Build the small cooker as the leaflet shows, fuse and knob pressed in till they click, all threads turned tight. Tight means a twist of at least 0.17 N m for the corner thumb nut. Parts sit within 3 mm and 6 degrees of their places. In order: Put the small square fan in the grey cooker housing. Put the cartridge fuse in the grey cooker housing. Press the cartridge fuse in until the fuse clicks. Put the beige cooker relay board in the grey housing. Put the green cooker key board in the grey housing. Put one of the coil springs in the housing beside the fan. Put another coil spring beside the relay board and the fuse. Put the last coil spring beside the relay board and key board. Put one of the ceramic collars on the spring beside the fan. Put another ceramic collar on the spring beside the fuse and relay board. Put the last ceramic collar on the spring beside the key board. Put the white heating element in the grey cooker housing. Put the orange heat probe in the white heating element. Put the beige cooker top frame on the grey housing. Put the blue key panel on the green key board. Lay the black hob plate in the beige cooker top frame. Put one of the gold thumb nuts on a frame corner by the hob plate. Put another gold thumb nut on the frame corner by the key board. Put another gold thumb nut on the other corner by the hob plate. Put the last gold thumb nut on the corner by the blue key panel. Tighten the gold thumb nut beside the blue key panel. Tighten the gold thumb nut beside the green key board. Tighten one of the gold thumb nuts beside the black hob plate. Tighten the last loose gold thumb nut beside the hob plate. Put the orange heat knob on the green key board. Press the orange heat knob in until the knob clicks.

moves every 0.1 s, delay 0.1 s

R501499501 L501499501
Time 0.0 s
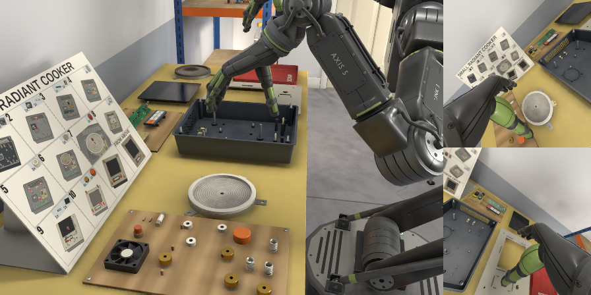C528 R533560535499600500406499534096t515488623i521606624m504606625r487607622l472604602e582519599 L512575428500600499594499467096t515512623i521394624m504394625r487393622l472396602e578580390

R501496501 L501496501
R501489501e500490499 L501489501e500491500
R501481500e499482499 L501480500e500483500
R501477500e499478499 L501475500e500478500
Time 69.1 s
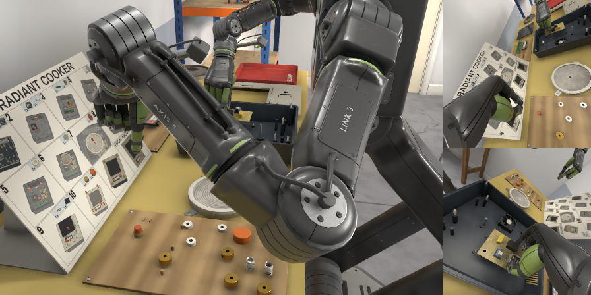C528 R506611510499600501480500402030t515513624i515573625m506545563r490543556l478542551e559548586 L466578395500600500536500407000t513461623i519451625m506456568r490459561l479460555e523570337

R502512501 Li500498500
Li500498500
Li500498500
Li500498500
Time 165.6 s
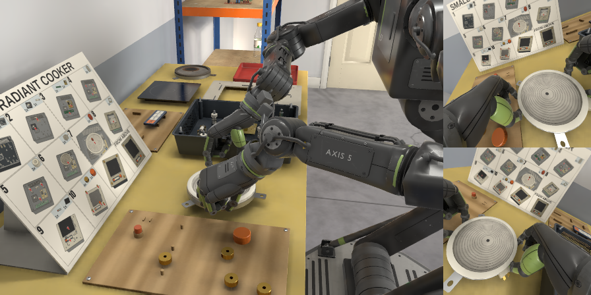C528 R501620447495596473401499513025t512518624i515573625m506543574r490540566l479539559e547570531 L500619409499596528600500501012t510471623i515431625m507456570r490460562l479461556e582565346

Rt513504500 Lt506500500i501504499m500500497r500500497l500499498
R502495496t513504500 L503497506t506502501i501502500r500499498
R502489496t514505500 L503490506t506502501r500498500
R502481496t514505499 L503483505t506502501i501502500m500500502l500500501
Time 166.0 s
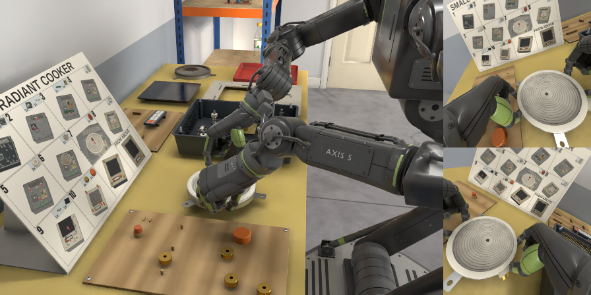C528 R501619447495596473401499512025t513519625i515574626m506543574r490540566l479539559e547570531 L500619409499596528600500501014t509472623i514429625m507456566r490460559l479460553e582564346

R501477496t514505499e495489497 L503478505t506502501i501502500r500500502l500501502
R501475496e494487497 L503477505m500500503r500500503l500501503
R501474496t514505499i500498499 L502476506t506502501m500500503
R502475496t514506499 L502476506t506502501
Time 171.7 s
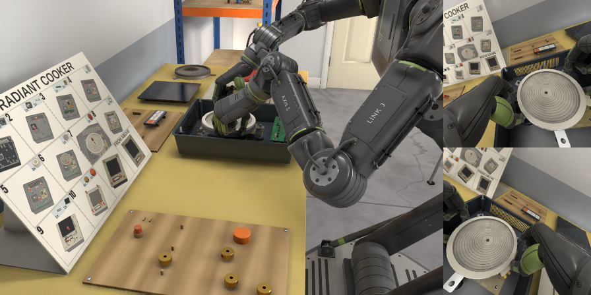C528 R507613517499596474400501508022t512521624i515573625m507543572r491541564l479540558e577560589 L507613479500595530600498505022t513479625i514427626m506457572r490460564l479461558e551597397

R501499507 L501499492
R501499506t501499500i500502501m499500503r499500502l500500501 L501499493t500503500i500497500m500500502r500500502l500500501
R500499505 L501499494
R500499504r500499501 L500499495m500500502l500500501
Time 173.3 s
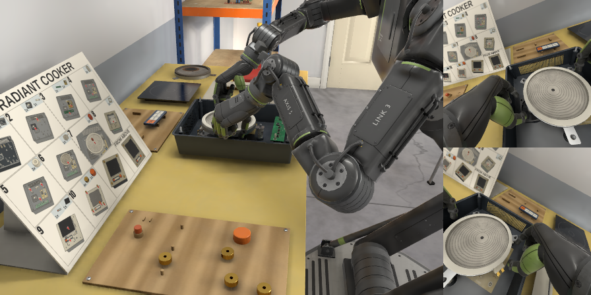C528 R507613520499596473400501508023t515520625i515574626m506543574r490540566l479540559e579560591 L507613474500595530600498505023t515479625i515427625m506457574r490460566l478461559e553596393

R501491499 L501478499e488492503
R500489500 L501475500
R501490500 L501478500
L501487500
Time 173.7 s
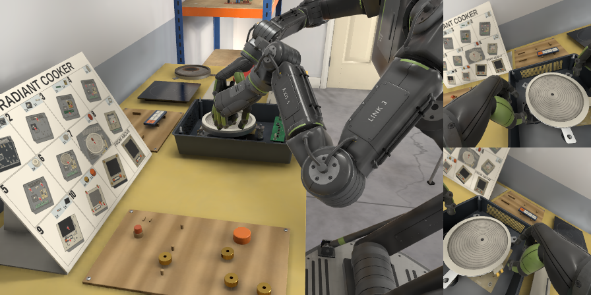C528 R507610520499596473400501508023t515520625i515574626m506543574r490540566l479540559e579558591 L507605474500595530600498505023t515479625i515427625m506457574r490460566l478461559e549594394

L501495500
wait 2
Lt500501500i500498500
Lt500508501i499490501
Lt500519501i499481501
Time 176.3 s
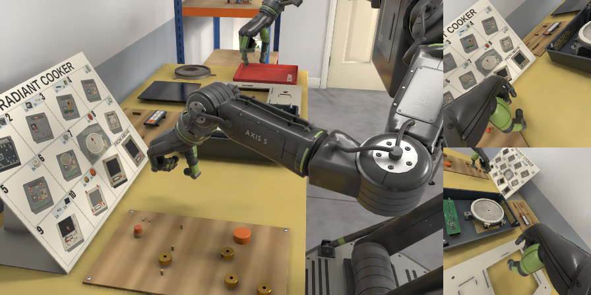C528 R528586551501600491412497453023t515520625i515574626m506543574r490540566l479540559e612540605 L477612423504599511584502446017t517477606i517432608m506457574r490460566l478461559e556572361

R519481527505485501500 L476509456495516503500t500497500i501504499m500500499r500500499
R519481527505485502500 L476508456495516503500i500501500m500500501r501500500
R517483524504487502500 L477508459495514503500t500496499i500504499m500500499r500500499
R515487521503489501500 L481508464496513503500t500499500i499498500m500500501r500500501
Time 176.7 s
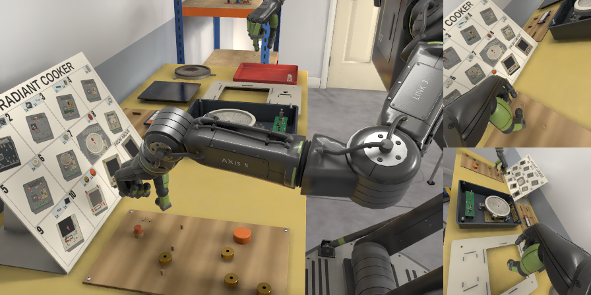C528 R536578563500600498424499435023t515520625i515574626m506543574r490540566l479540559e622537606 L466616404503600504569501428014t517474606i518434607m506457574r490460566l478461559e553570362

R511496515503492501500 L487510476497509502500
R507504509502495500500 L493512486498505501500
L498508494
L500502498499501501500
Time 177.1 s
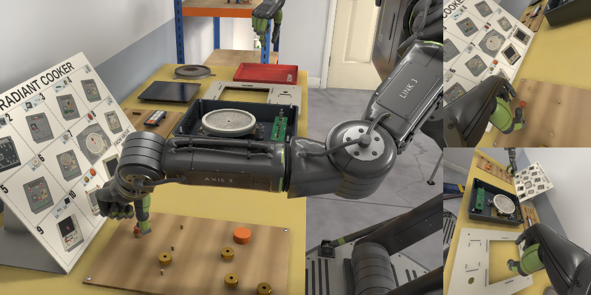C528 R540577569500600502431501428023t515520625i515574626m506543574r490540566l479540559e626536605 L461621395501600501560500420014t517474606i517432607m506457574r490460566l478461559e547570368

hold
hold
R501500500 L502504501
L502509502
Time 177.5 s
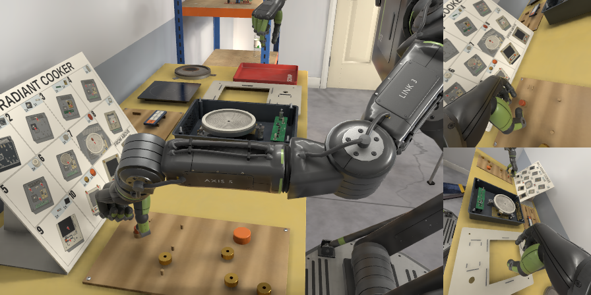C528 R540577569500600502431501428023t515520625i515574626m506543574r490540566l479540559e626536605 L461621395500600500560500420014t517474606i517432607m506457574r490460566l478461559e547570368

L502511502500500501500
L501509500
hold
L501500500
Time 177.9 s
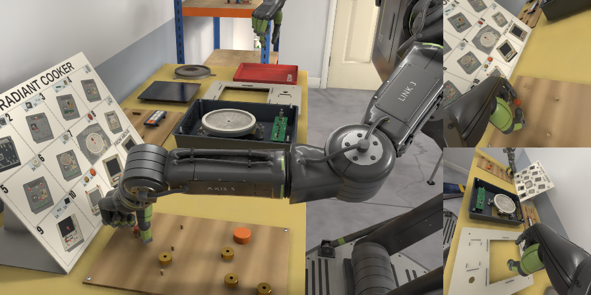C528 R540578569500600502431501428023t515520625i515574626m506543574r490540566l479540559e626536605 L461626395500600500560501420014t517474606i517432607m506457574r490460566l478461559e547572369

hold
hold
Lt501495500i501504500
hold
Li500504500
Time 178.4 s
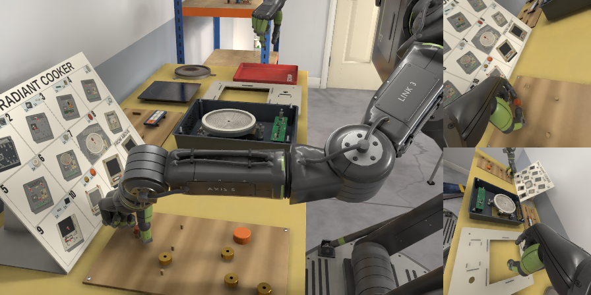C528 R540578569500600502431501428023t515520625i515574626m506543574r490540566l479540559e626536605 L461626395499600500560501420011t517472606i518434607m506457574r490460566l478461559e547572369

Lt500498500i500504500
Li500504500
Lt500499500i501504500
Lt500498500i501505500
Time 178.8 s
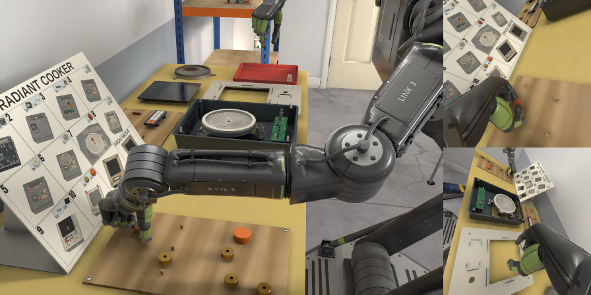C528 R540578569500600502431501428023t515520625i515574626m506543574r490540566l479540559e626536605 L461626395499600500560501420006t518468606i518439607m506457574r490460566l478461559e547572369

Lt500497500i500505500
Lt500496500i500502500
Lt500500499i500501499m500500499r500500499
Lt501497498i501503498m500500497r500500497l501500498
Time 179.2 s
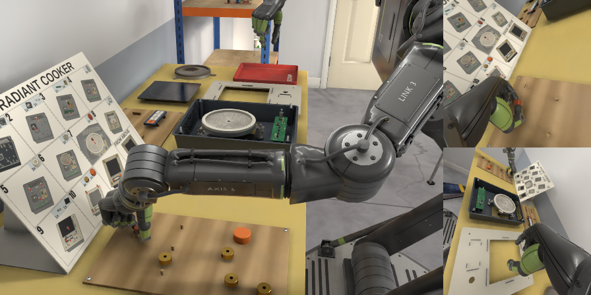C528 R540578569500600502431501428023t515520625i515574626m506543574r490540566l479540559e626536605 L461626395499600500560501420003t517467607i518441608m506457574r490460566l478461559e547572369

Li501504497
Lt501496498i501505498m500500497r500500497l501499497
L501496500t500496498m500500497r500500497
L501491500m500500497l500500498
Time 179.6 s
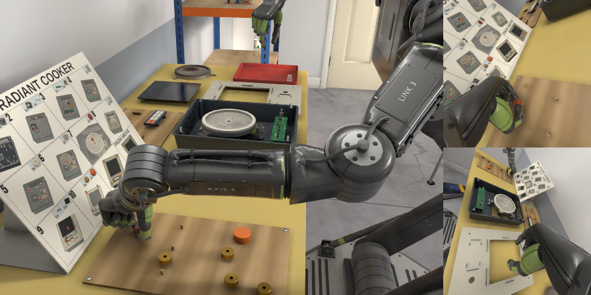C528 R540578569500600502431501428023t515520625i515574626m506543574r490540566l479540559e626536605 L461626395499600500560501420002t518466606i519442607m506457571r490460563l479460557e547572369

L502485502m500500497r500500497l500500498
L504482506500498500500m500500497l500500498
L510484520500495500500e508495489
L516487535500492500500m500500497r500499497l500499498
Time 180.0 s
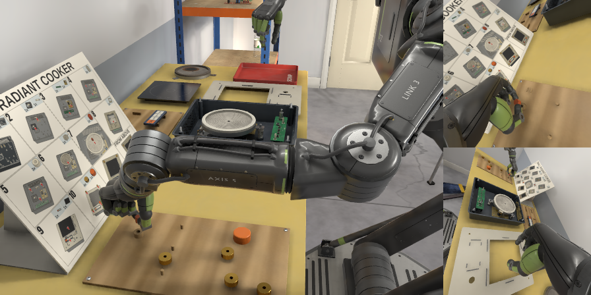C528 R540578569500600502431501428023t515520625i515574626m506543574r490540566l479540559e626536605 L462620397499600500562500421002t518466606i519442608m506457567r490460560l479460554e548571367

L520489545501490500500
L522489549501489499500
L523489550501488499500m500499498r500499498l500499498
L522488550501488500500
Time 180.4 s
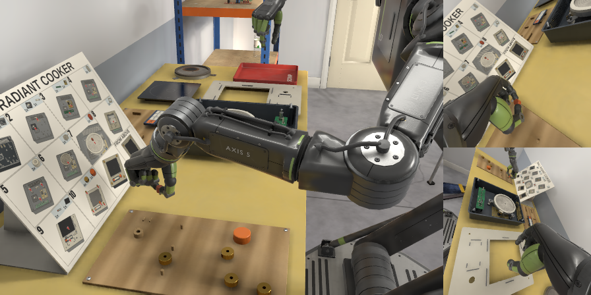C528 R540578569500600502431501428023t515520625i515574626m506543574r490540566l479540559e626536605 L471615416500600500573500431002t518466606i519442608m506457565r490459557l478459552e553570363

L522488550501488500500
L522488550500488499500t500497499m500499499r499498499
L523488550500488499500
L522488550500488500500
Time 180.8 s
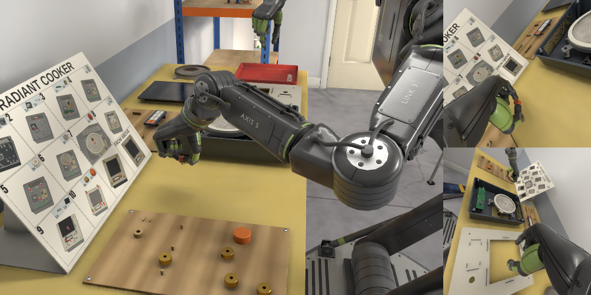C528 R540578569500600502431501428023t515520625i515574626m506543574r490540566l479540559e626536605 L480610438500600500584500445003t518466606i519442608m506455563r490457556l478458551e551574367

L522489550500489500500
L522489549500489500500
L522488549500488500500
L522488549500488500500
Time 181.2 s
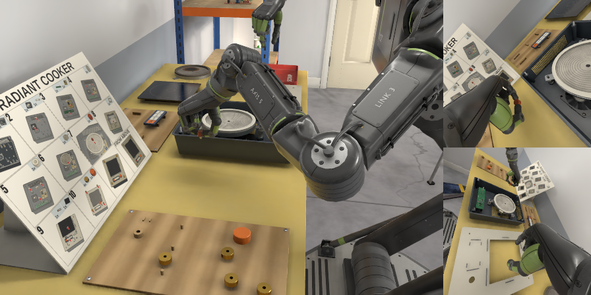C528 R540578569500600502431501428023t515520625i515574626m506543574r490540566l479540559e626536605 L490606460500600500592500461003t517466606i519442608m506455563r489457556l478458551e544581381

L522488549500488500500
L522489549500488499500
L522491548500489500500e488501556
L521494546500490500500e489494550
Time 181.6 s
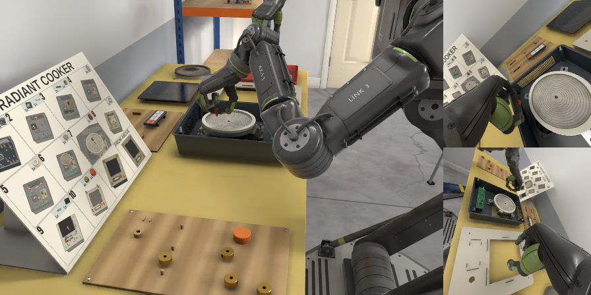C528 R540578569500600502431501428023t515520625i515574626m506543574r490540566l479540559e626536605 L499601481500600500598500478003t517466606i519442608m506455563r489457556l478458551e537585404

L518506537500491500500e490491536
L513518526500493500500e493492522
L507524514500496500500e499499509
L503522505e504505502
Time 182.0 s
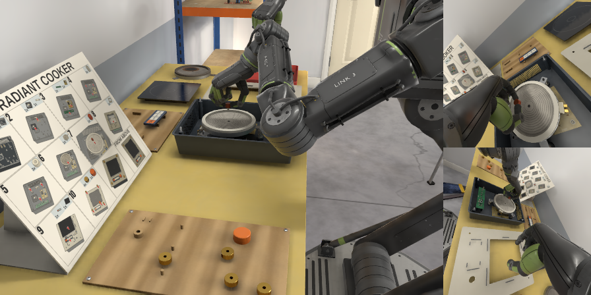C528 R540578569500600502431501428023t515520625i515574626m506543574r490540566l479540559e626536605 L506606496500600500600500490003t517466606i519442608m506455563r489457556l478458551e533583420

L502514500e504505499
hold
hold
hold
L500503499
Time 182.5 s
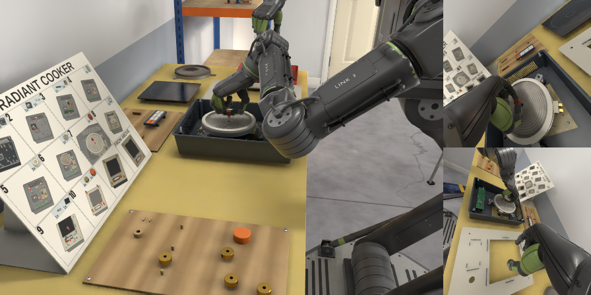C528 R540578569500600502431501428023t515520625i515574626m506543574r490540566l479540559e626536605 L506611497500600500600500490003t517466606i519442608m506455563r489457556l478458551e534584420

L500506498
L501506498
L501505498500500500500
L500506499
